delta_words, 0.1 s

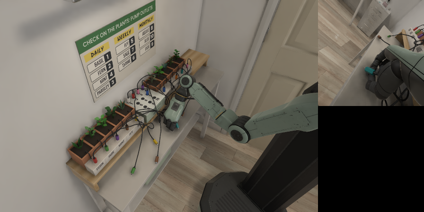R 83 882 698, -7 100 5, -52 0 -85, 0, tips 22 48 127, 27 61 128, 8 52 86, -13 49 76. Base. Camera 884, 0 72 70, 100 0 0

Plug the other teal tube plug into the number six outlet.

R up 7t502515492i501487491m500500496r500500497 B500500500
